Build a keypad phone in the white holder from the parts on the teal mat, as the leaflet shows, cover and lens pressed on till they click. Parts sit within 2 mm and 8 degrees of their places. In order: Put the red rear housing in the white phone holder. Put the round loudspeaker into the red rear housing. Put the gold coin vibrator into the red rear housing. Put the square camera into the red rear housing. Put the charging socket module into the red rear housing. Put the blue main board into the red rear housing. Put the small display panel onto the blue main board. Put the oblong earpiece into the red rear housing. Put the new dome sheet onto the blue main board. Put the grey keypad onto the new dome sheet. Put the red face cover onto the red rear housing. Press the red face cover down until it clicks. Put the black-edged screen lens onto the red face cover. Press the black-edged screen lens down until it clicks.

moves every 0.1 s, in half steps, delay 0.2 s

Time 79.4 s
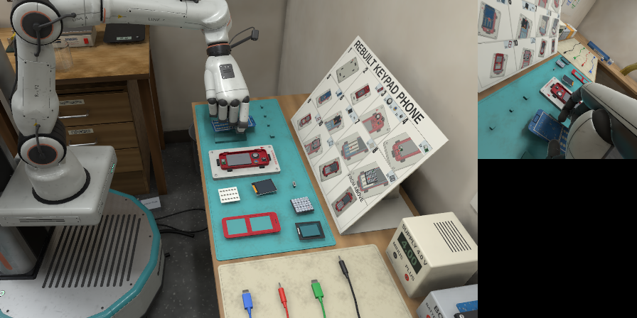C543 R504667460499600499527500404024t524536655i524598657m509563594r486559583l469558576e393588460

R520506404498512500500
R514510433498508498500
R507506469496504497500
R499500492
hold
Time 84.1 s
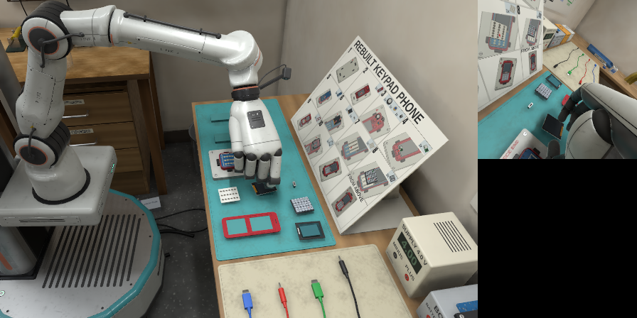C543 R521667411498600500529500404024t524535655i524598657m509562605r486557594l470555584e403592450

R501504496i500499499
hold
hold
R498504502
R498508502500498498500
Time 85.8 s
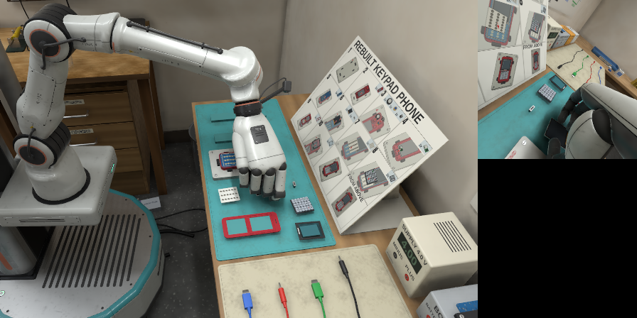C543 R523673408500600499532499405019t524538655i524595657m509562605r486557594l470555584e405592449

Rm500500495r500500496l501501496
Rt500504499i500497499m500500495r500500496
Rm500500496r500500496l500501497
Rm500500496r500500496l500501497
Rm500500496r499501496l500501497
R498496500
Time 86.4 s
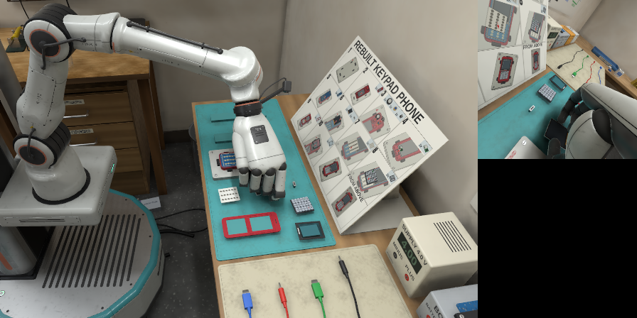C543 R523673408500600499532499405019t524537655i524594656m509562599r486557589l470557580e405592449

R497484506
R494472515500502498500m500501499r500502498l501500499
R486468540500508498500
R480474566500514500500
R475486585500516502500
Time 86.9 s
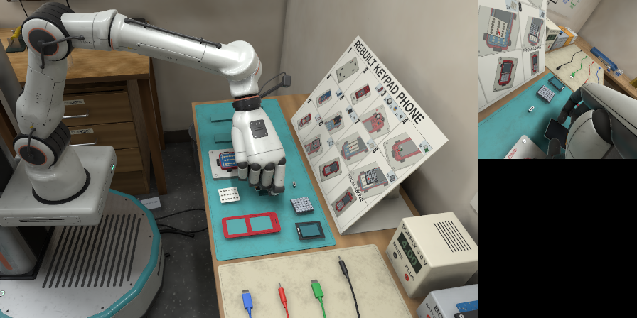C543 R522669410501600499531499405020t524538655i524594656m509563594r486559584l470558576e404592449

R473498589500518502500
R477506571500514502500
R485510544502508502500
R493508521
R497502506502502502500
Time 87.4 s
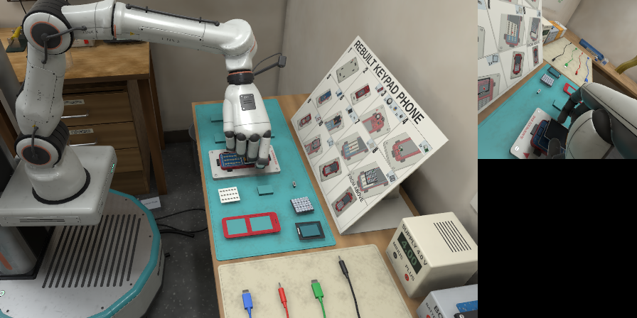C543 R516667430501600498518498402020t524538655i524594656m509563594r486559584l470558576e402591455

R498500500
hold
hold
R498498500
R498500500
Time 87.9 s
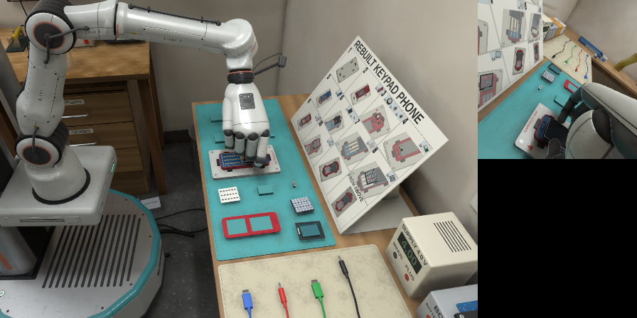C543 R516668432500600499516499401020t524538655i524594656m509563594r486559584l470558576e402591455

R500506500
R500508500502500502500
hold
hold
R496500497500500498500
R496500497498500498500
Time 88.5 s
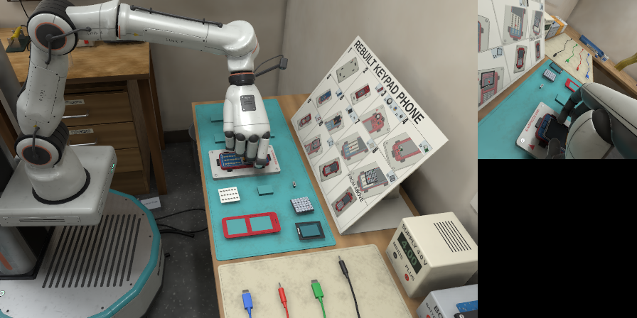C543 R516670432499600500516500401020t524538655i524594656m509563594r486559584l470558576e403592455

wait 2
Rt501502499i500498499
Rt500501500i500499500
Rt500499500i500501500
Ri500502500
Rt500498500
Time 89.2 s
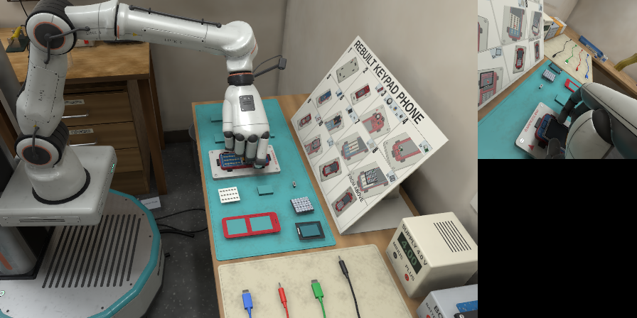C543 R516670432500600499516499401020t524537655i524594656m509563594r486559584l470558576e403592455

Rt500499500
hold
Rm500499503r500499503l500499502
Ri500501500
R500496498t500504500i500498500m500499511r500498510l500498508
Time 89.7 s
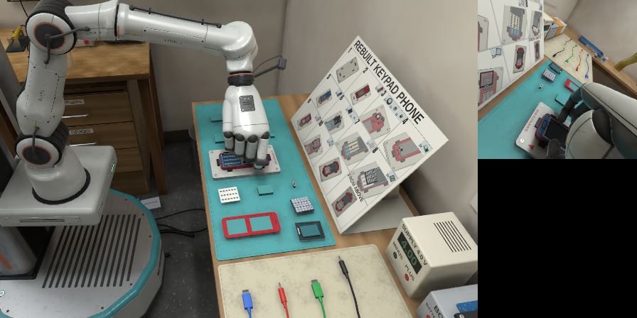C543 R516670432499600499516499401022t524536655i524596656m509563594r486559584l470558576e403592456

R505486491t501510500i501492501m500500509
R515476480t500502500i500499500
R536476459t500505498i500496498m500500499r500501499l501500500
R556484437500502498500t501511495i502489494m500500496r500500496l501501496
R565496427502502500500t500501501i500496501m500500501r500500501l501500500
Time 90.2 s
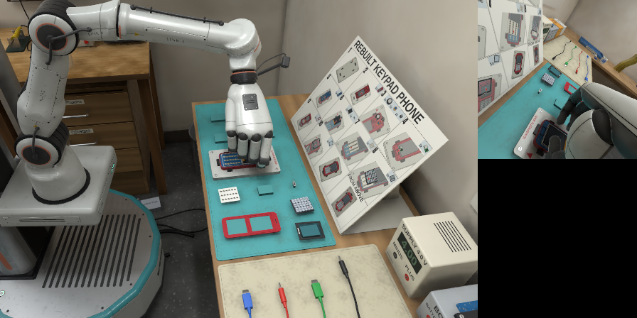C543 R519666429500600499516499401014t524541655i525592656m509562605r486557594l469555584e404592455

R568502425t500499502i500499502r500500502l500500502
R555510439500502498500t500498503i500500503
R536516459t500502501i500498501
R517510480t501506498i501494498m500500499r500500499l500500499
R505502493t501513494i502487494m500500495r500500496l501500496
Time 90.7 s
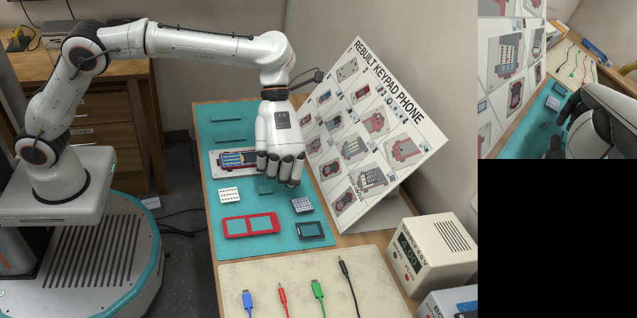C543 R535667412498600501515501401007t525546655i525586657m509561605r486557594l470556585e421601450

Rt499500500i499500500m500500501r499500500l501500500
Rt499496502r500500502
R502500502i499507503m500501503
R518508505l500500501
R531518507
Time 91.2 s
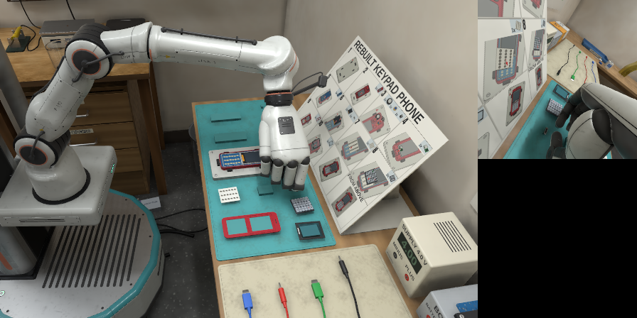C543 R537668410500600500515500401002t524550654i525584656m509561606r486557594l470556584e423603449

R523522505
R508516501
R500506500
hold
hold
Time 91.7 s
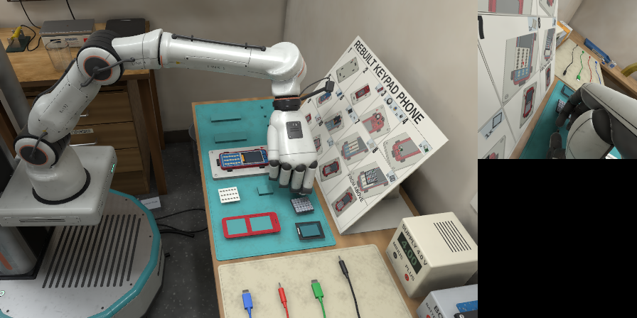C543 R541673411499600500514500401004t524548654i526585656m509562605r486557594l470556585e428607449

hold
Rt500506500i500495500
hold
Ri500495500
Rt500500499i500499499r500500499
Rm500500498r500500497l500500498
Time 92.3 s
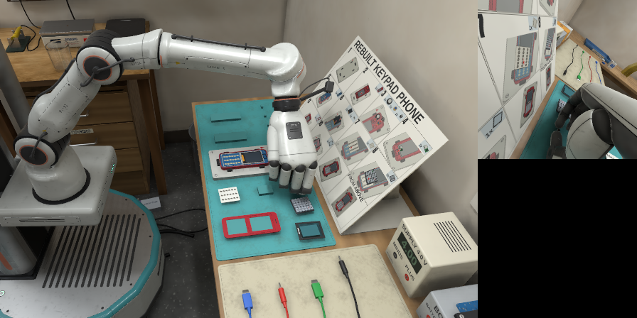C543 R541673411500600500515500401000t524552655i525582657m509562605r486557594l470556585e428607449

Ri500499499m500500496r500500496l500500497
Rt500502499i500498499m500500496
Rm500500497r499501498l501501498
hold
Rr500501499
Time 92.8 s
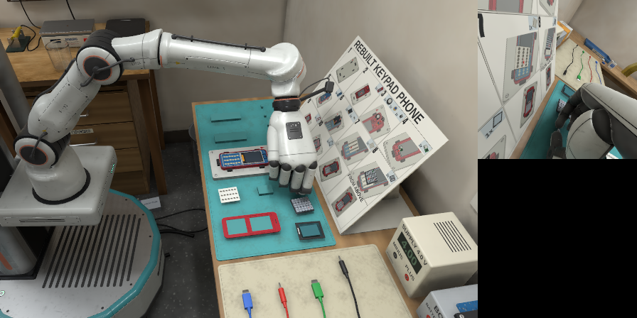C543 R541673411500600500515500401000t524551654i526582657m509562601r486557590l469556582e428607449

Rl500500499
R495490503m500500499r500500499
R491476509
R478466527
R458470550500502500500
R443482570
R436492579500502500500
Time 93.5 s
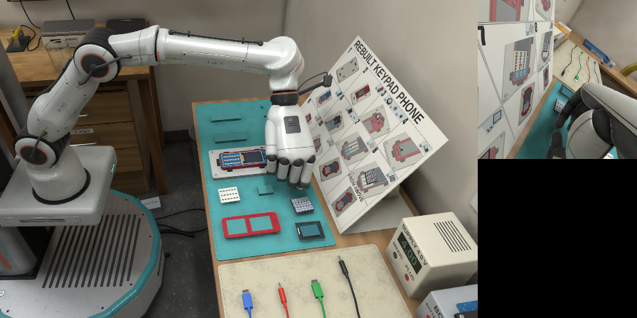C543 R540670412500600500514500401000t524551654i526582657m509562600r486558589l469557580e425605450

R443502572500502502500
R458510552
R476512529
R488506510502502502500
hold
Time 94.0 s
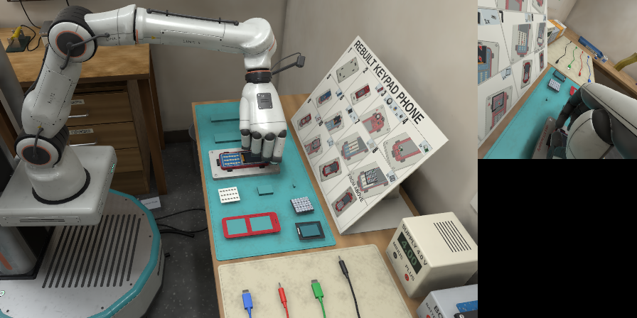C543 R526667431501600499513499401000t524551654i526582657m509562600r486558589l469557580e412596456

hold
hold
R498504498502498500500
R498508498502498502500
R498506498
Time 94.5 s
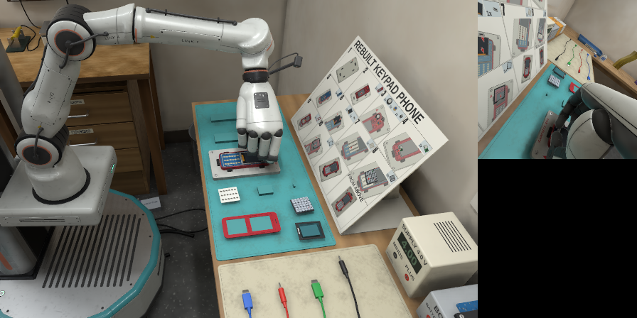C543 R524668433500600500512500401000t524551654i526582657m509562600r486558589l469557580e412596456

hold
hold
Rt501501500i500499500
hold
Rt500499500i500501500
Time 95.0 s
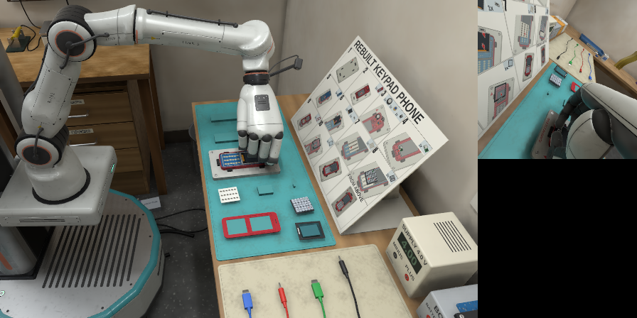C543 R524670433498600500513500401000t524551654i526582656m509562600r486558589l469557580e412596456

Ri500502500
hold
hold
Rt500499500
R498496498t500497500i499503500
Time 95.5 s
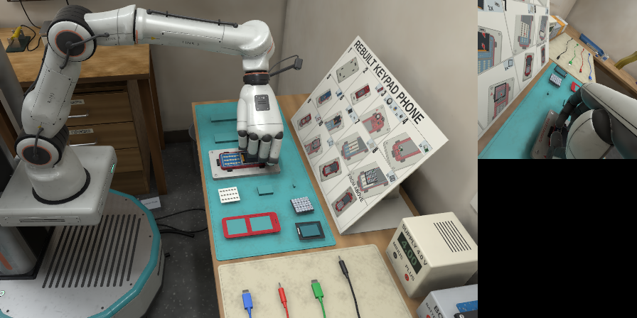C543 R524670433498600500513500401001t524550654i526583656m509562600r486558589l469557580e412596456

R493486491t500492500i498509500m500500502r500500502l500500501
R483474479500498500500t499486502i498514500m500500503r500500503l500500502
R464476456500496500500t499487501i498512500r500500503l500500502
R447484434500494500500i499506500m499500503r500500503l501500502
R437492418500494500500t500497499m499500503
R432496411498494500500l501499502
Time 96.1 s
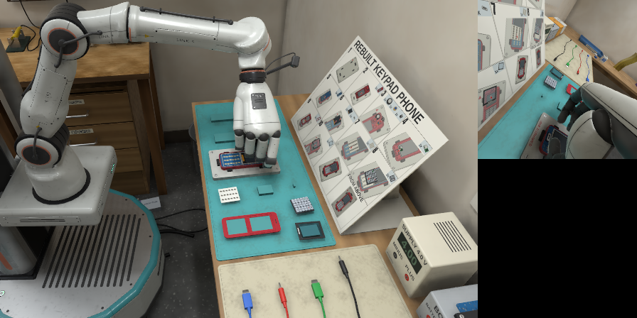C543 R520666428498600500514500401021t523537656i524597656m509562602r486558591l469556582e408594455

R432502413498494500500m500500501
R439508422498494498500
R454520441
R469530463498498500500
R486522484
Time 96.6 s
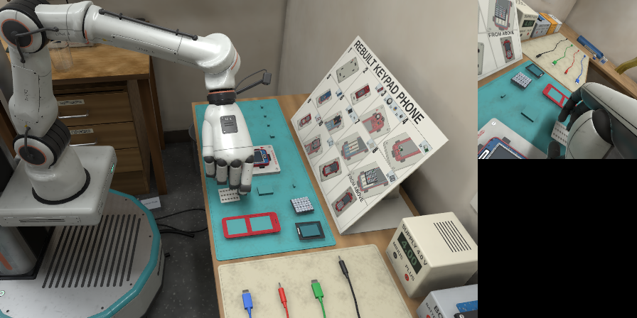C543 R504667406499600500521501402025t523534655i524599657m509562605r486557593l470555584e390588450

hold
hold
R498500502
hold
hold
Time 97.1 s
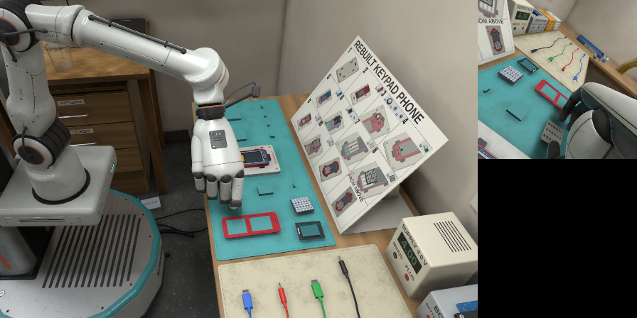C543 R500671401499600500522500402025t523534655i524599657m509562605r486557593l470555584e387587450

R500502500
R500508500
R498512502498500500500
R498510502
R498504502
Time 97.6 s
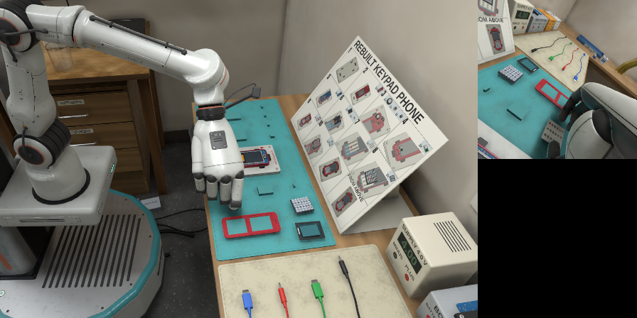C543 R500672401499600500521500402025t523534655i524599657m509562605r486557593l470555584e388587450

hold
hold
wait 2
R500496498
hold
hold
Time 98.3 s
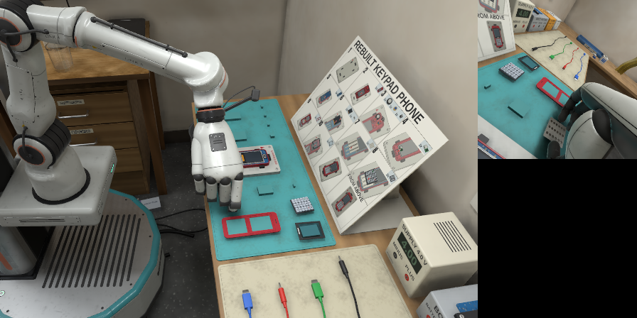C543 R499673401499600499521499402025t523534655i524599657m509562605r486557593l470555584e387587450

hold
R498500500
R498500502
R498500502
hold
hold
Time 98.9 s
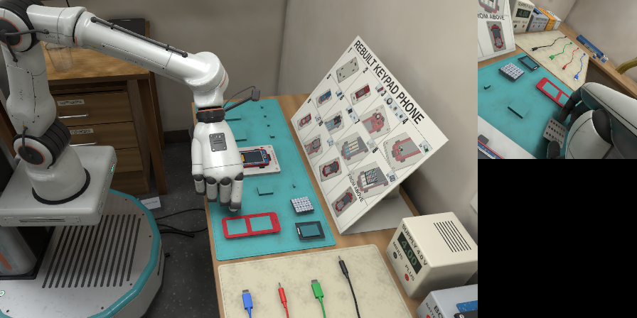C543 R500673401499600499521499402025t523534655i524599657m509562605r486557593l470555584e388587450

hold
Rt501506500i501495500
hold
Rt501505500i501495500
Rt500500499i500499499
Rm500500498r500500498l500500498
Rm500500497r500500497
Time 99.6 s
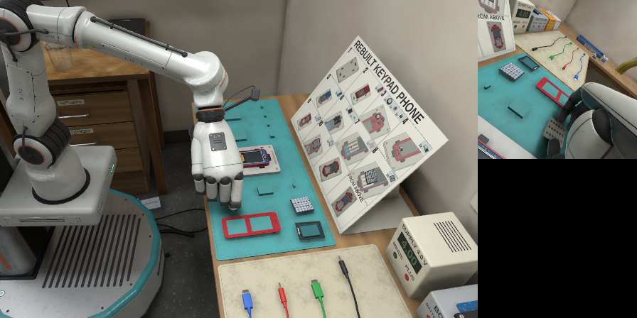C543 R500673401499600499522499402020t524538655i524595657m509562605r486557593l470555584e387587450

Ri500499500m500500497r500500497l500501497
Rt500501500m500500498
Rm500500498r500500499
Ri500499500
R498498500
R498492502r500501499
R499482504
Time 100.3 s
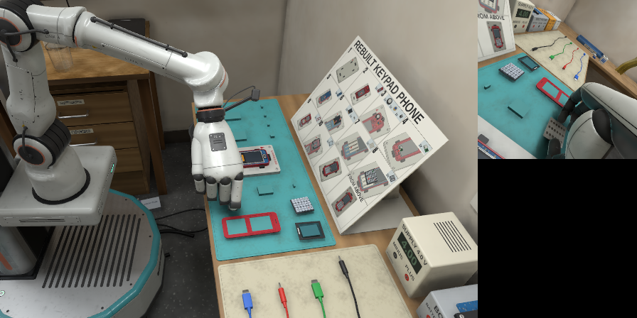C543 R500673401499600499521499402019t524538654i524595656m509562601r486557590l469556581e387587450

R500472524i500499500
R502466555500502500500
R502472583500504500500
R505486606502506502500t500501500
R504502598502504502500i500499500
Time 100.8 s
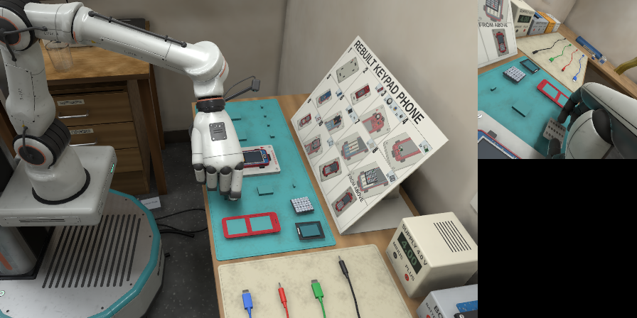C543 R500668407500600499521499402019t524538654i524594656m509562600r486558589l469556581e386587451

R503512575
R500512544502502500500
R499506518
hold
hold
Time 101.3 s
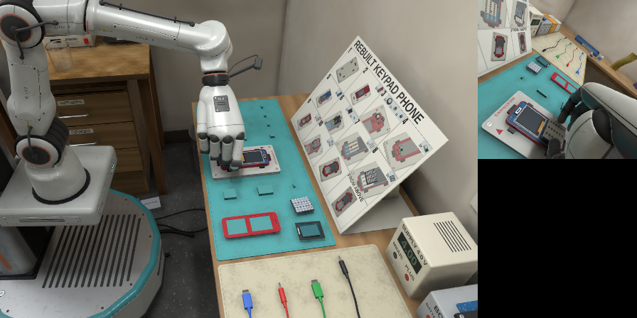C543 R501668429499600498517498402019t524538654i524594656m509562600r486558589l469556581e388587454

R500506500502500500500
R500510500
R498508498502500500500
hold
hold
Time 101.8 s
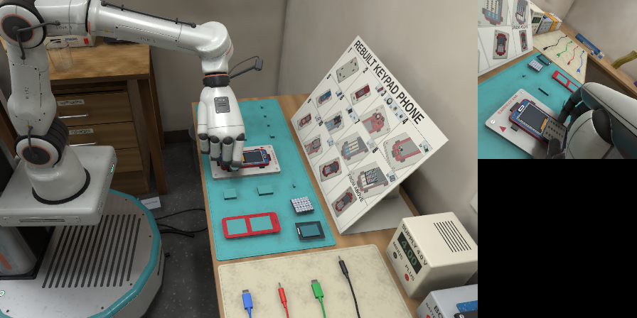C543 R501669429499600499517499401019t524538654i524594656m509562600r486558589l469556581e389587454

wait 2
Rt500501500
Rt500499500i500501500
Rt500498500i500502500
Rt500497500i500503500
Rt499497500i499504501
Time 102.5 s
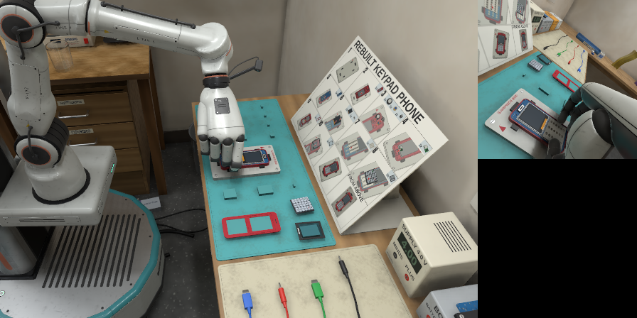C543 R501670429499600499517500401019t524538654i524593656m509562600r486558589l469556581e388587454

Rt500498500i499504501
hold
Ri500503500
hold
hold
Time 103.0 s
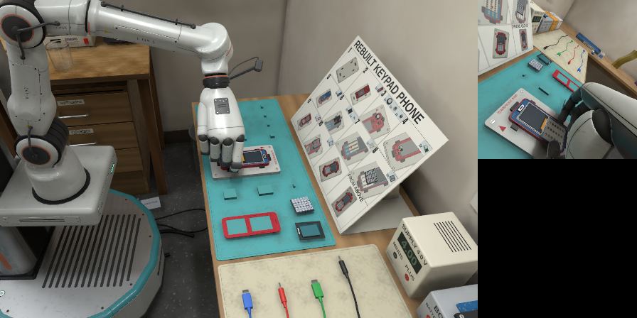C543 R501670429499600500517500401024t524534654i524597656m509562600r486558589l469556581e388587454

hold
hold
Ri499500501
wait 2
R496486487t500503500m500500505r500499505l501499504
R490474470t500505499i500498499m500500503r500499503l501499502
R483472439500502500500t500507498i501495498m500500498r500500498l501500498
R476482416t500506498i501494498
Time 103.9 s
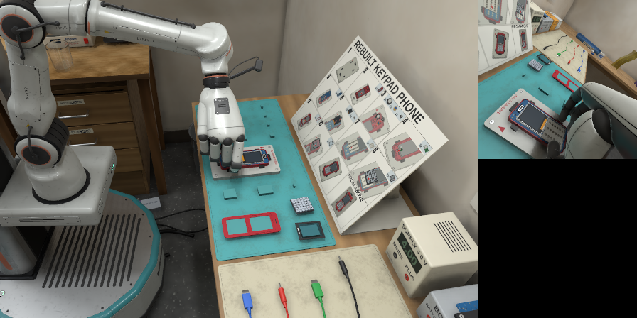C543 R501669428499600499517500401024t524535654i524599656m509562602r486558590l470556582e388587454

R476490418t500498501i500501501m500500503r500500502l500500502
R479494434500500500500r499500503l500500503
R489496466m500500503r499500503
Rm500500501r500500502l500500501
Rt500499500
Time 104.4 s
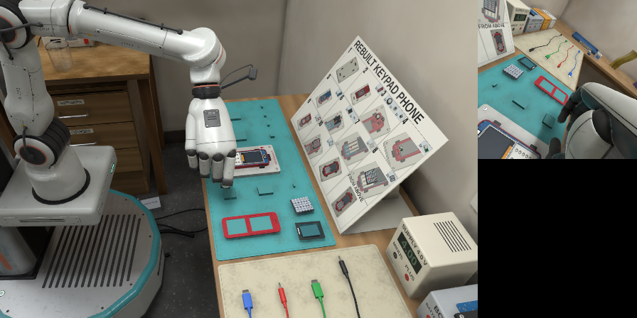C543 R496665410499600501517501401020t524538654i524596656m509562604r486557592l470556583e383586451

hold
R499500504500500500500
R504500529506500501500
R509500562514500502500
R515502593522500503500
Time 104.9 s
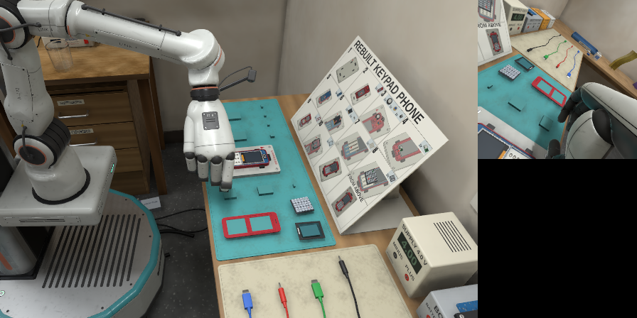C543 R495664409499600500517501401022t524536654i524597656m509562605r486557594l470556584e383586451

R516506608526500504500
R516508597524500504500
R512510570518500503500
R505508533510500501500
R501500510
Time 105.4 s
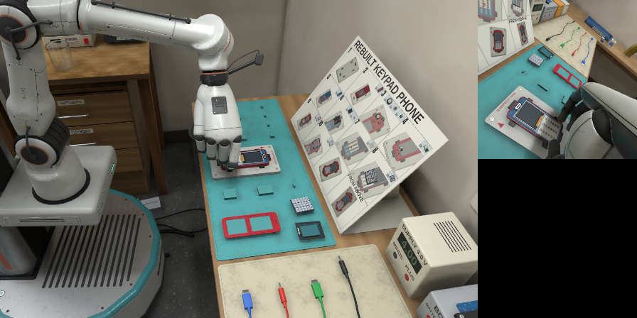C543 R499666433496598517516518403022t524536654i524597656m509562605r486557594l470556584e387587453

R498498500
hold
hold
hold
R498504500502500500500
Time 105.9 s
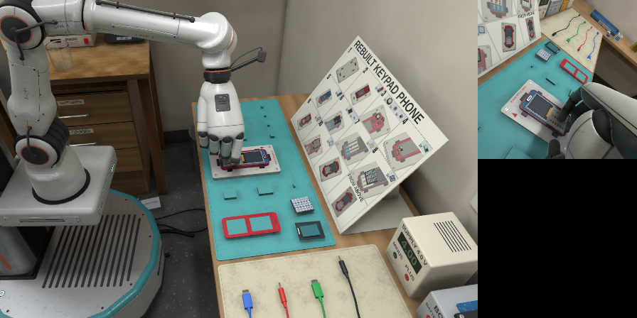C543 R500667437496598521516522404022t524536654i524597656m509562605r486557594l470556584e389587453

R498508500
R500508500
R500504498
hold
R498502498
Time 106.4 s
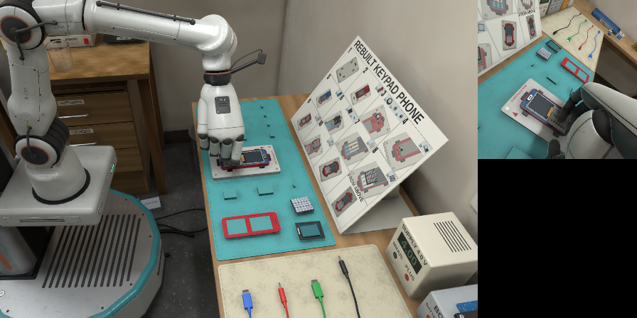C543 R500668437495597522516523404022t524536654i524597656m509562605r486557594l470556584e389587453

Ri499501501
R500500500
R500494500
R498490500i499501501
R498490500
Ri500499500
hold
